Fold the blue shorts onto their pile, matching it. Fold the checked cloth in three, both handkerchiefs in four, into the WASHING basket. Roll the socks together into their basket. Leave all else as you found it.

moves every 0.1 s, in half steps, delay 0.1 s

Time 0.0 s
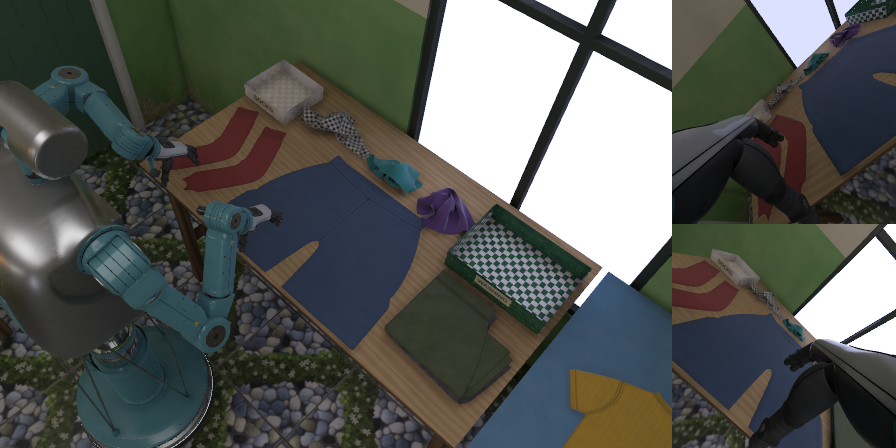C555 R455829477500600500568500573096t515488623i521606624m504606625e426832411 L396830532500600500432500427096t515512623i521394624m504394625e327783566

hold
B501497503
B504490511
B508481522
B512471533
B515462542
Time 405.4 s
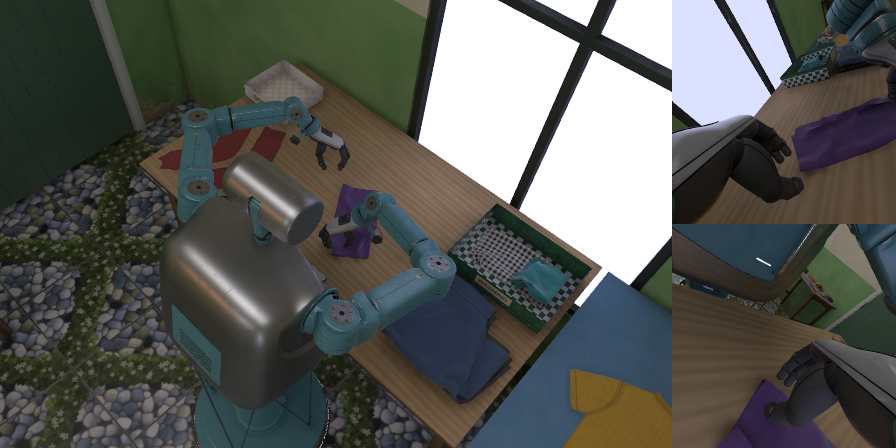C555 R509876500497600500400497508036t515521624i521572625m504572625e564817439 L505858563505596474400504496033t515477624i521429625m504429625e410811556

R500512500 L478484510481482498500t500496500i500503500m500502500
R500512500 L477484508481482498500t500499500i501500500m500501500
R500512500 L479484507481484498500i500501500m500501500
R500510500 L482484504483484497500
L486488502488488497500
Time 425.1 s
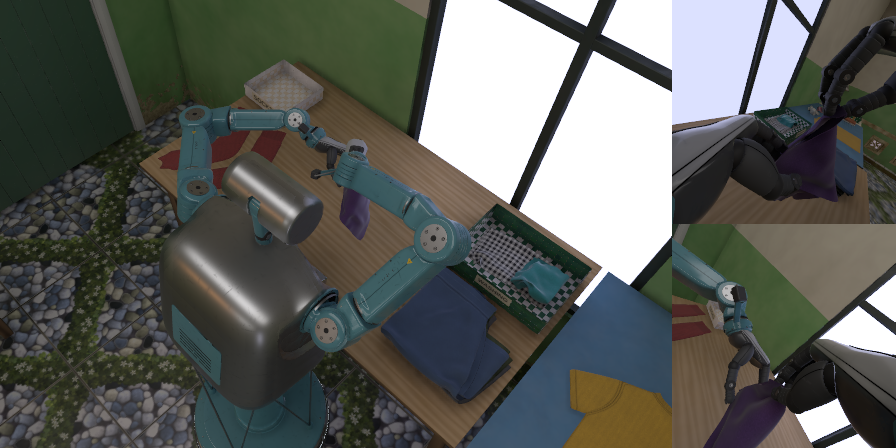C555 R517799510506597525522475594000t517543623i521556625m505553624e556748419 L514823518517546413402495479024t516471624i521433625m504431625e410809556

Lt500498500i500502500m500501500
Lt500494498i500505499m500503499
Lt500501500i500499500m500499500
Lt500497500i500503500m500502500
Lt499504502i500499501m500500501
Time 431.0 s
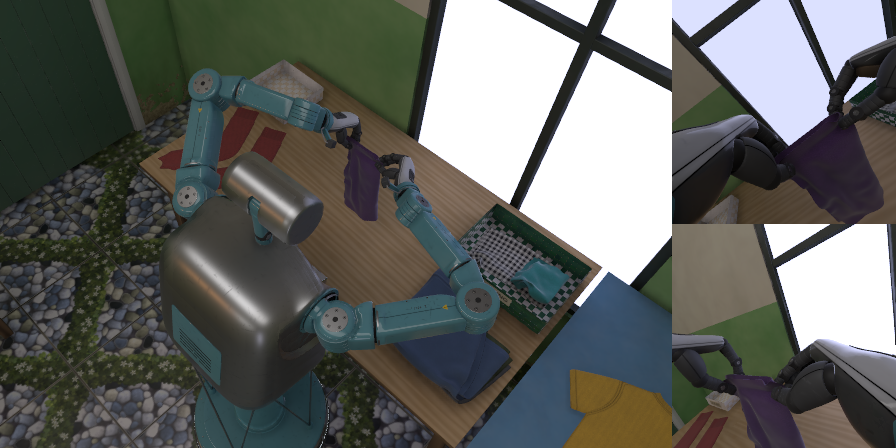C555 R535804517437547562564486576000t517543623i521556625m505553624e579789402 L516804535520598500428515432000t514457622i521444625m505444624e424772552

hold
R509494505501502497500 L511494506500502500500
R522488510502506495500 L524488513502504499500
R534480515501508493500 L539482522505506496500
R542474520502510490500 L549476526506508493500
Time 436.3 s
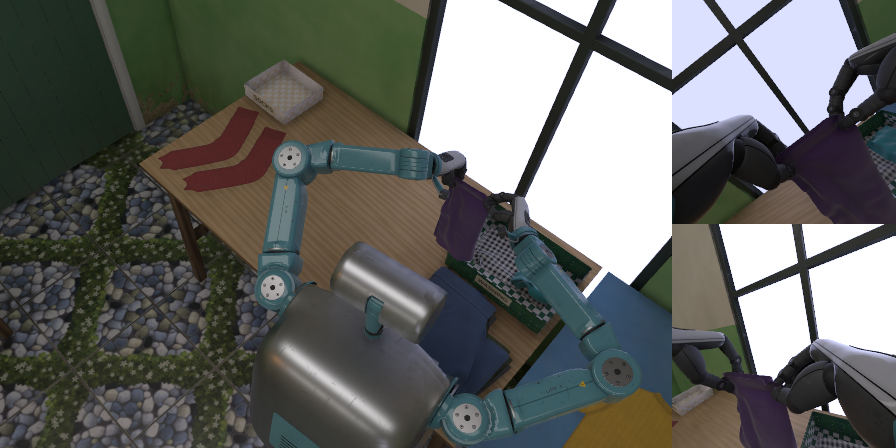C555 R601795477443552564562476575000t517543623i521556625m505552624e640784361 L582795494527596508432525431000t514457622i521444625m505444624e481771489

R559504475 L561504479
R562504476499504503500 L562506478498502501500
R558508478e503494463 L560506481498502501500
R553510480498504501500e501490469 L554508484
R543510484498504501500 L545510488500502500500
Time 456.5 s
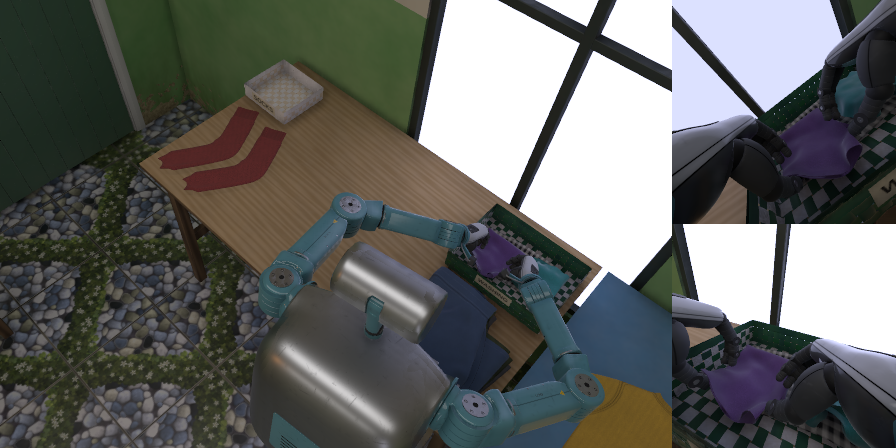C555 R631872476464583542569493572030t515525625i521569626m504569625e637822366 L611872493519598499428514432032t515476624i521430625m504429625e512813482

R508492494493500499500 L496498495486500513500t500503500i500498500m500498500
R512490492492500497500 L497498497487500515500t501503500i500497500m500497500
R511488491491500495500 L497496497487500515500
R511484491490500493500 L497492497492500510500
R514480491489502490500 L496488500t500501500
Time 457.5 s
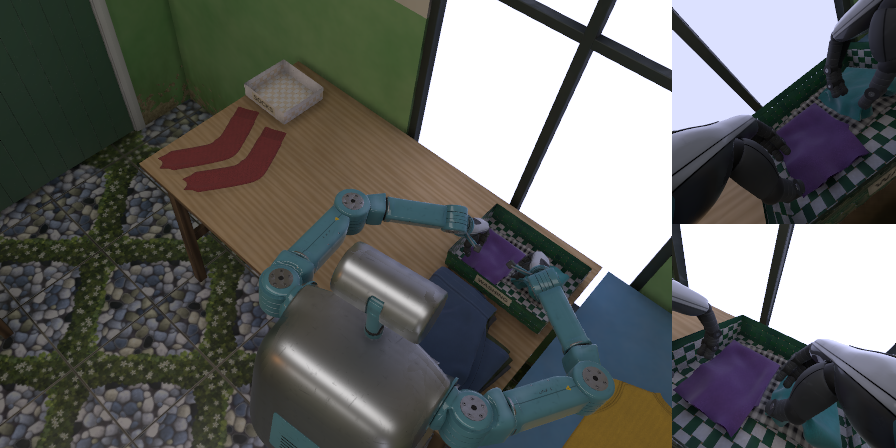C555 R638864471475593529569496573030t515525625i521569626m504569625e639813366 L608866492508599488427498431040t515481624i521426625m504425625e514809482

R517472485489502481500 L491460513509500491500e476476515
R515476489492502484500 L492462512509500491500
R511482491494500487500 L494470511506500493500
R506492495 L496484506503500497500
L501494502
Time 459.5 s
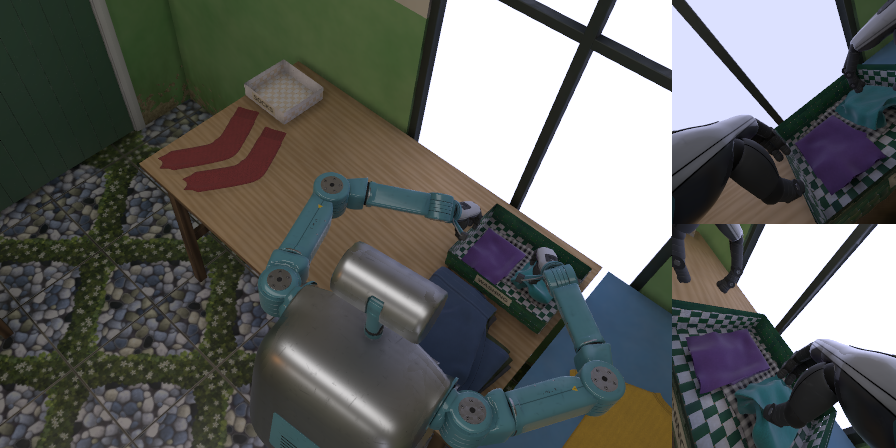C555 R645858465499599514527487595042t515518625i521575626m504576625e641805363 L600851496516599496427509433040t515481624i521426625m504425625e501801489

R501504497496472491500t500496500i500504500m500503500 L487490501
R504502498497472493500t500498500i500502500m500501500 L489490501
R502502499498474492500t500497500i500503500m500504500 L488492499
R501504497498474490500m500502500 L488492499500502500500
R501504497498472490500t500496500i500503500m500504500 L487492501
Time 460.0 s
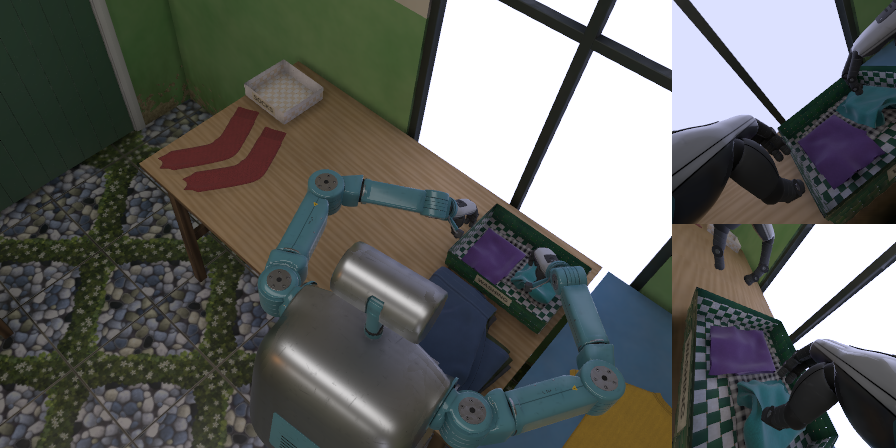C555 R645859465504599512502488599050t515515625i521579626m504580626e640806364 L597848496516599496426509433040t515481624i521426625m504425625e498800490

R503504497498472490500t500498500m500501500 L489492501
R503504497498472490500t500496500i500503500m500503500 L489494501
R501504497496472491500t500498500 L487494501498502501500
R502504499497474493500t500497500i500503500m500504500 L487494501
R501506497498474492500m500502500 L489492501
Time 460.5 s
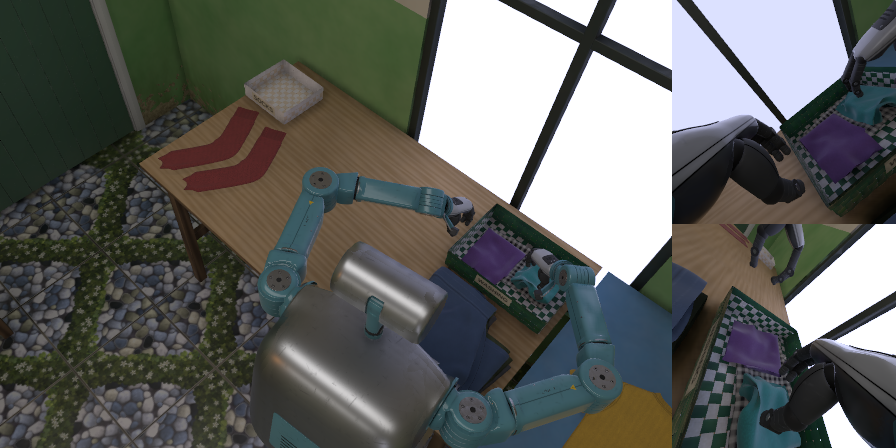C555 R646860464509599511475492597057t515511625i521583626m504583625e640808366 L594847496516599495425509434040t515481624i521426625m504425625e494799491

R503508497498472492500t500497500i500503500m500503500 L488494499
R503510497498472492500 L488494499
R501512497499472494500t500496500i500503500m500503500 L489494501e490490502
R503518497497472495500i500503500m500503500 L489494501
R504520498497472495500t500496500i500503500m500503500 L488496499
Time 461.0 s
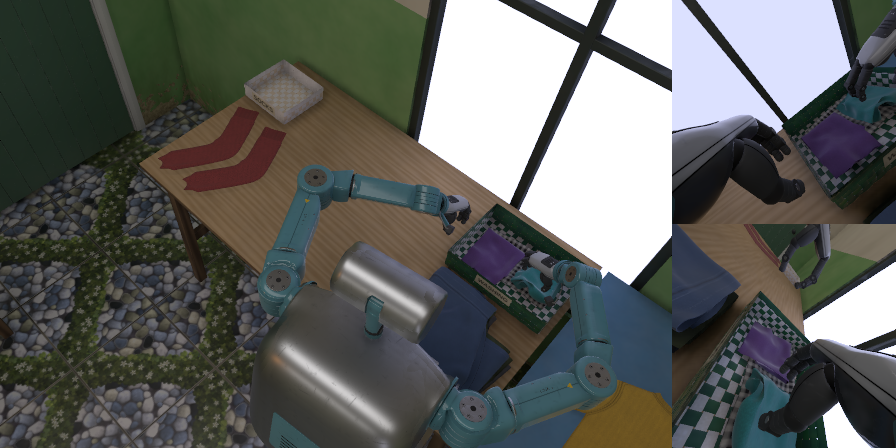C555 R646862463512598513453494588064t515507625i521586626m504587625e639810368 L591845496516599495425509434040t515481624i521426625m504425625e492798492

R504522498497472495500i500503500m500503500 L489496501
R503520497499474494500t500497500i500503500m500503500 L491494500
R501518497499476494500 L493496499
R501516497498480496500m500502500 L493498499
R502512499499486498500 L494498501
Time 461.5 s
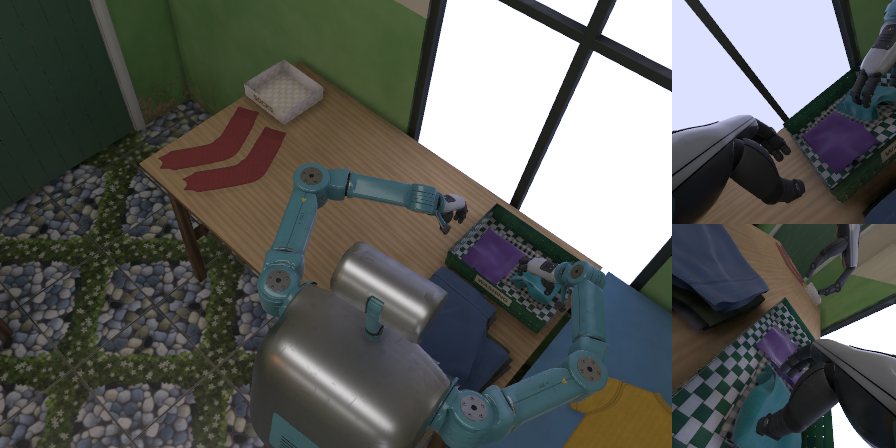C555 R647867463514598515433498575072t515503625i522590626m504591625e636813373 L588844496516599495425509434040t515481624i521426625m504425625e490797493

R502506499499492498500
hold
hold
hold
R500506500
R500514500e500502500
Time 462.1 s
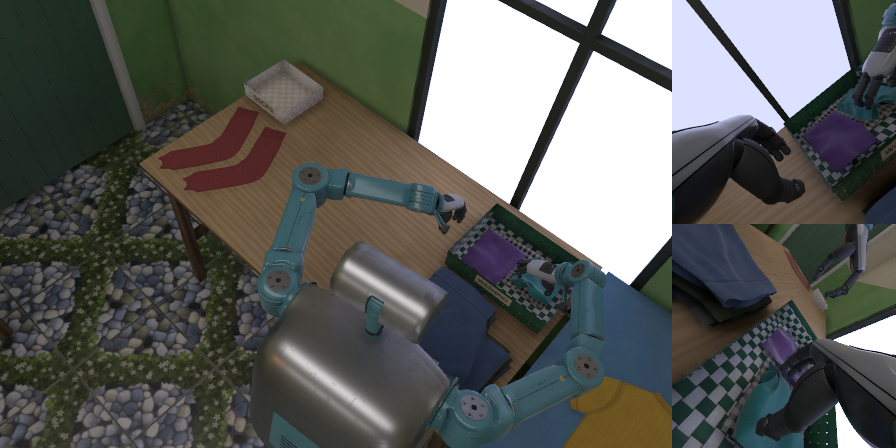C555 R647869463514598515430499571073t515503625i522591626m504591625e635814375 L588844496516599495425509434040t515481624i521426625m504425625e489797493

R500522500e500502500
R500524500e497508499
R497526499e497512499
R497526499e496512500
R500520500
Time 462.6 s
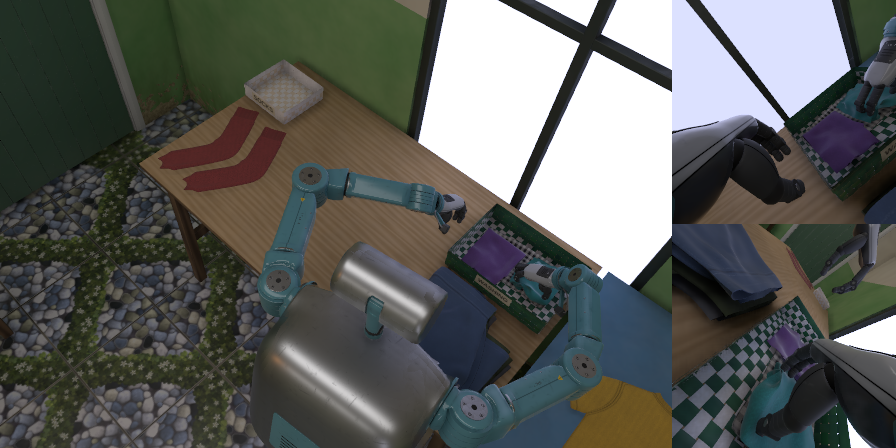C555 R647875462514598515430499571073t515503625i522591626m504591625e635816375 L588844496516599495425509434040t515481624i521426625m504425625e489797493

R500512500t500497500i500503500m500502500
hold
Rt500496500i500504500m500503500
Rt500497500i500503500m500503500
Rt500497500i499504500m500504500
Rt501497500m500504500
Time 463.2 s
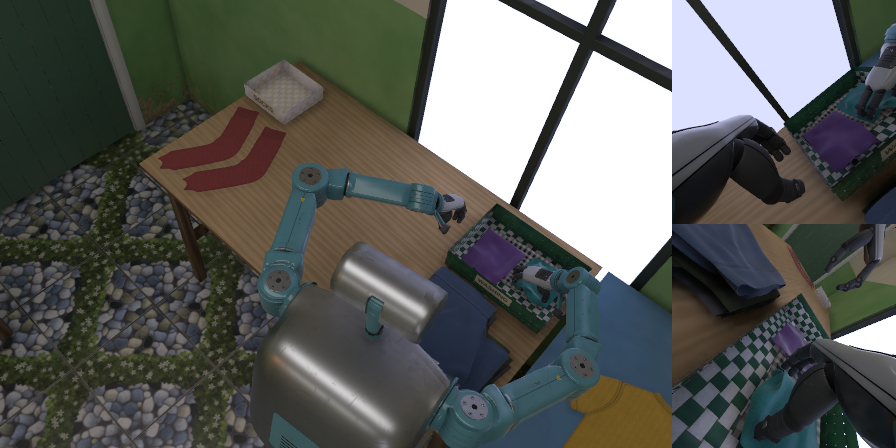C555 R647877462514598515430499571083t515498625i521596626m504595625e635817375 L588844496516599495425509434040t515481624i521426625m504425625e489797493

Rt501497500i500503500m500504500
Rt500496500i500503500m500504500
Ri500503500
Rt500497500i500503500m500503500
Rt500497499i500503499m500504499
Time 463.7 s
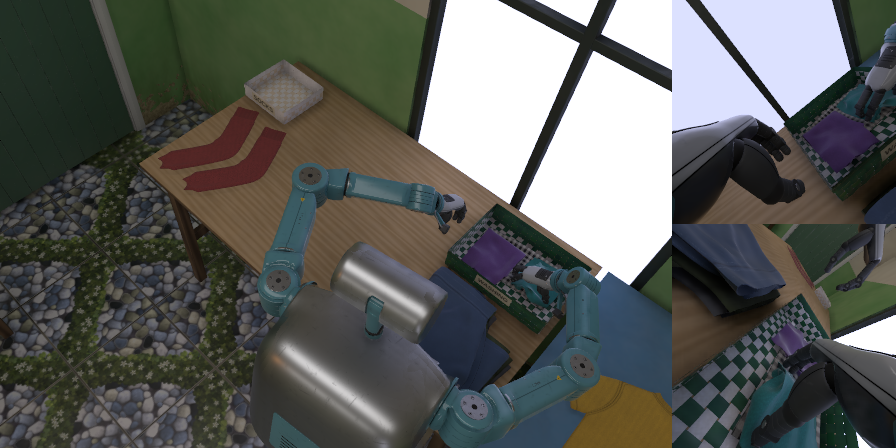C555 R647877462514598515430499571093t515493625i521601626m504600626e635817375 L588844496516599495425509434040t515481624i521426625m504425625e489797493

Rt500497499m500504500
Rt500497499i500503499m500503500
Rm500502500
hold
hold
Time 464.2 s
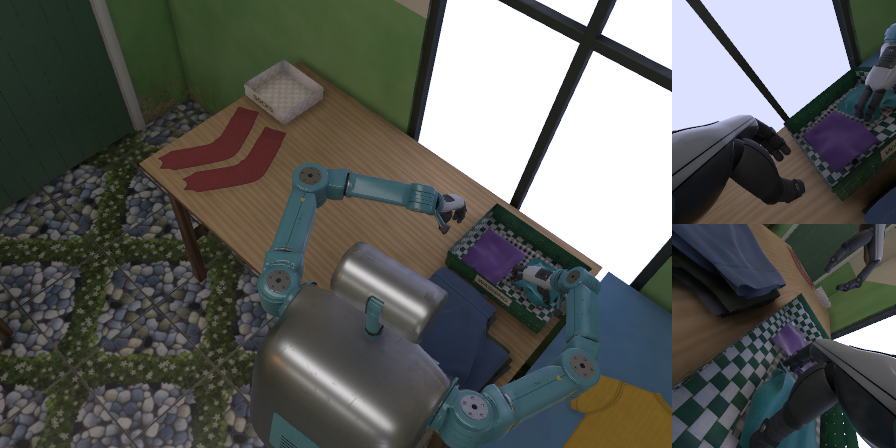C555 R647877462514598515430499571096t515489623i521605625m504605625e635817375 L588844496516599495425509434040t515481624i521426625m504425625e489797493

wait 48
R500492500
R500482500i500499500m500499500
R501472502502500499500
R499468503501502497500t500501500i500499500m500498500
R499470503503502497500m500499500
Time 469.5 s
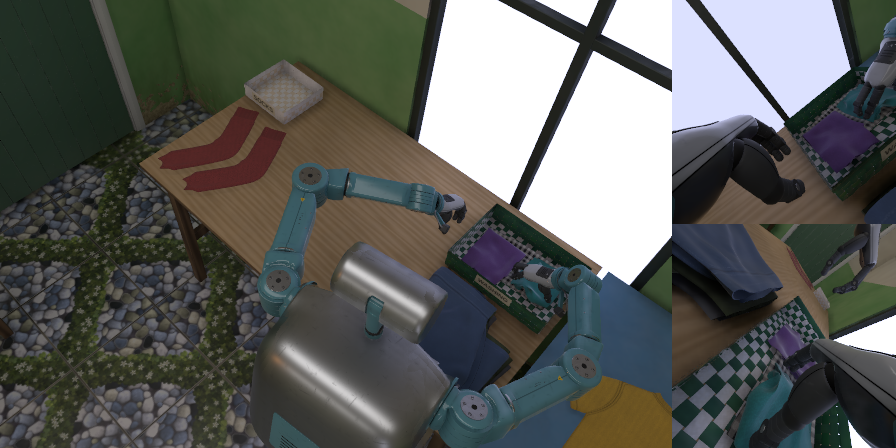C555 R647872463515598515430499571096t515489623i521601626m504605625e636815374 L588844496516599495425509434040t515481624i521426625m504425625e489797493

R498472505505502496500t500504501i500501499m500497500
R493476514506502495500t500506502m500498501
R489480525507504492500t500505501m500497500
R483484534509506491500i500502499m500496500
R479484540509506491500t500503500m500496500
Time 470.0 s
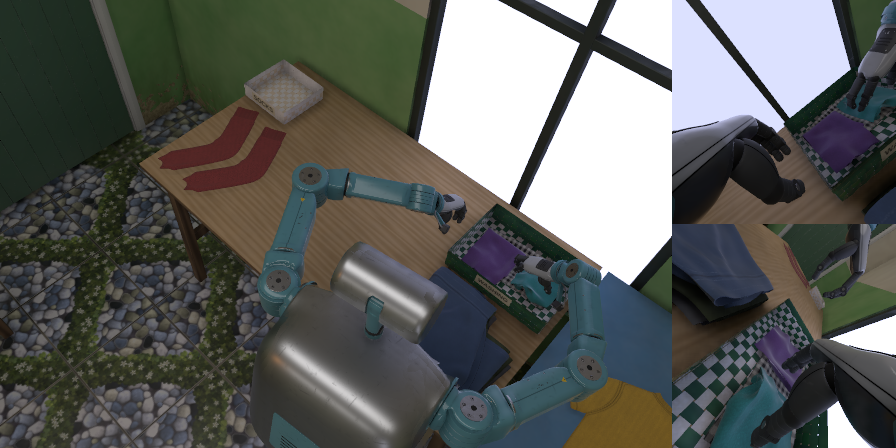C555 R646866466520596519431499573091t515494625i521597627m504602626e636813373 L588844496516599495425509434040t515481624i521426625m504425625e489797493

R477488546508504490500t500502500m500495500
R476490548508504490500t500504500i500501498m500495500e488490527
R475496547509506491500t500501500i500503499m500500499e488490526
R476498544511506491500t500507501m500499500
R478506543511504491500t500503500i500501499m500496500
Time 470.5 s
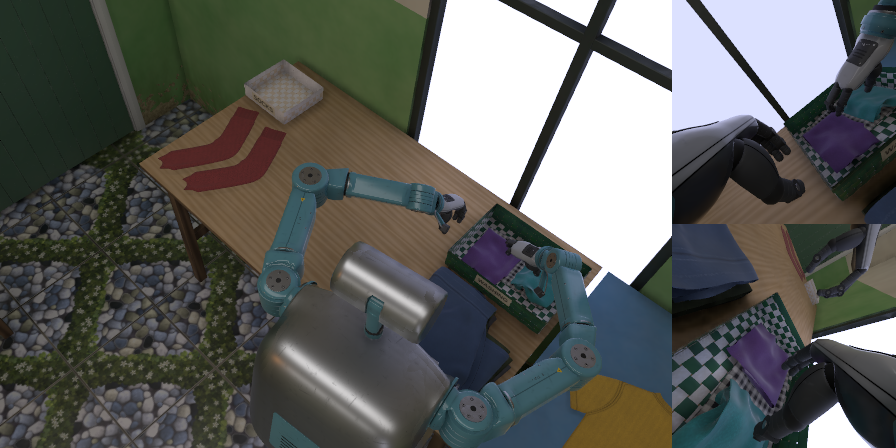C555 R639863479530592526436499576083t515498625i521597626m504596625e633811380 L588844496516599495425509434040t515481624i521426625m504425625e489797493

R480512542511504491500i500495499m500494500
R479522540511506491500i500492499m500495500
R479524540511506491500t500502499i500496499m500495500
R480528538510504493500i500495500
R479528536510504493500t500503499i500496500m500497500
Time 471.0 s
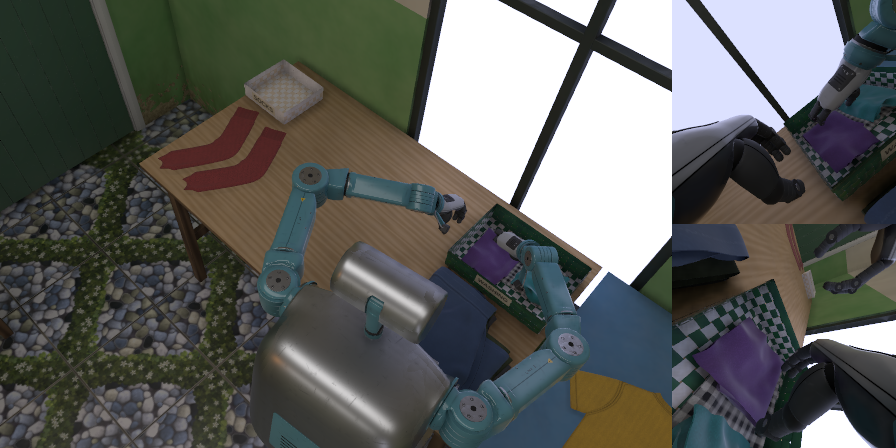C555 R634867491539586533439497579072t515503625i521591625m504589625e628814387 L588844496516599495425509434040t515481624i521426625m504425625e489797493

R485526529508504494500t500502500
R489520523506502495500t500509500i500493500m500496500
R494512511t500502500i501499500m500499500
hold
hold
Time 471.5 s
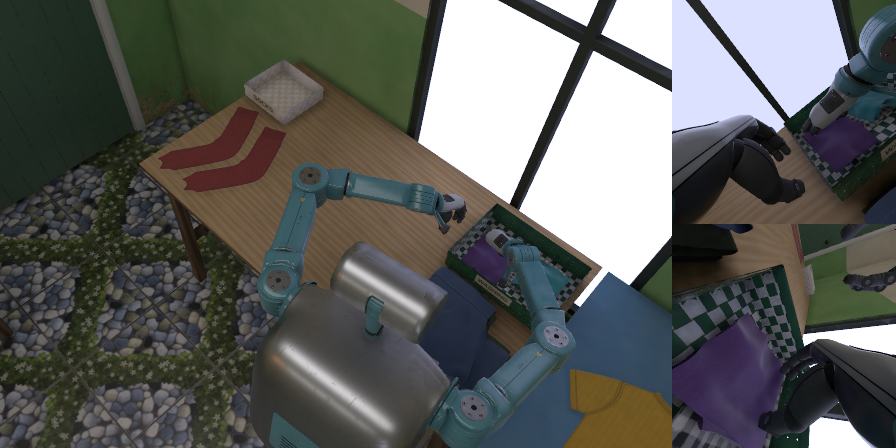C555 R631873497543583537440495580061t515509624i521585625m504586625e625817391 L588844496516599495425509434040t515481624i521426625m504425625e489797493

Ri500501500m500501500
hold
R500504500498500501500
R501510502497500503500
R503514501494500507500
R503516503492500510500
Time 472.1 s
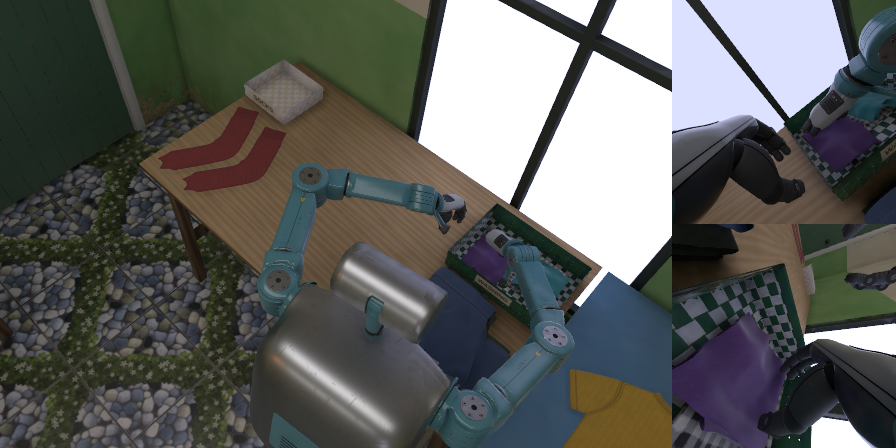C555 R631874497541584536441495580065t515507624i521586625m504587625e624818392 L588844496516599495425509434040t515481624i521426625m504425625e489797493

R504514505490500511500
R504512505492500510500
R504506505
R505502506502500499500
R509500509504500494500
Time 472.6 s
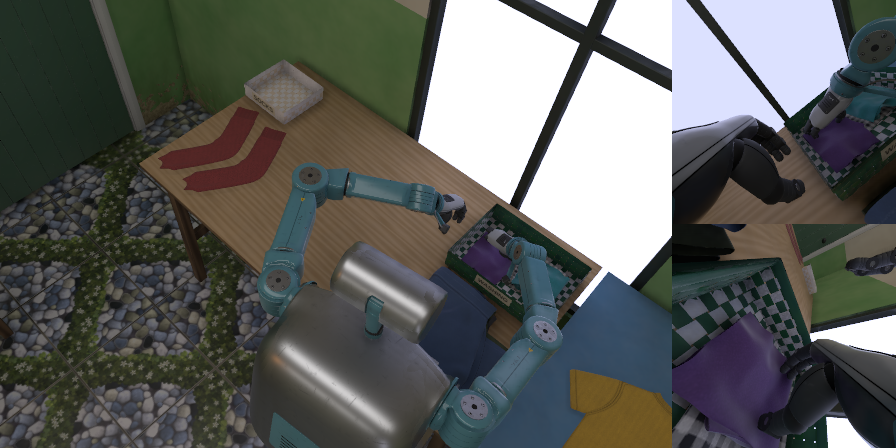C555 R632877497535589530441495580065t515507624i521586625m504587625e619820396 L588844496516599495425509434040t515481624i521426625m504425625e489797493

R510500513504500494500
R509500511505500496500
R508502507503500497500
hold
R501500502
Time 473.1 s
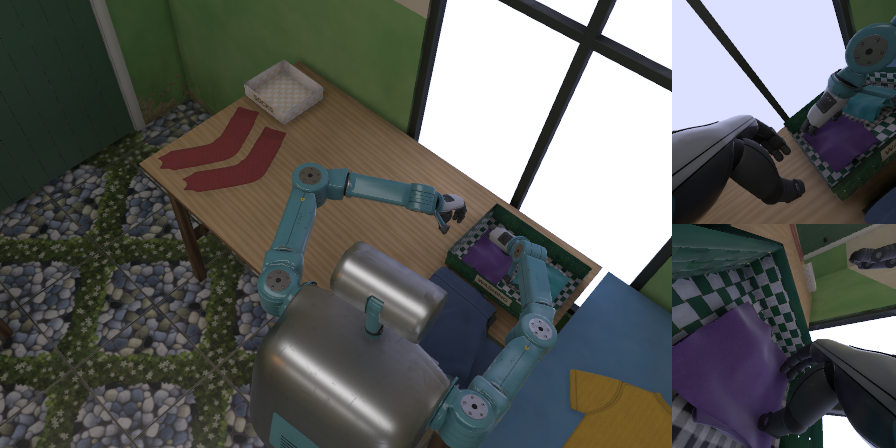C555 R635877500538586533440495580065t515507624i521586625m504587625e617820398 L588844496516599495425509434040t515481624i521426625m504425625e489797493

hold
hold
R497500497
R492500493499500503500
R491500489497500503500
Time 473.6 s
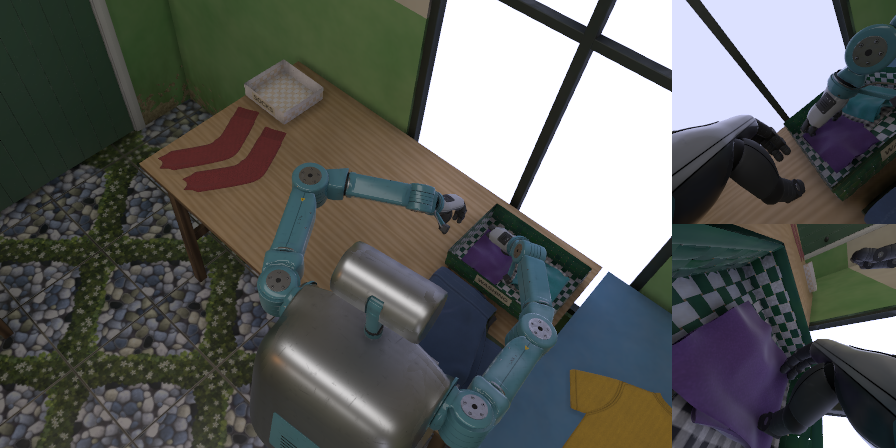C555 R634877499538587533440495580065t515507624i521586625m504587625e618820398 L588844496516599495425509434040t515481624i521426625m504425625e489797493

R493500490497500503500e514492491
R495504494
R497506497
R499506498
R501504502
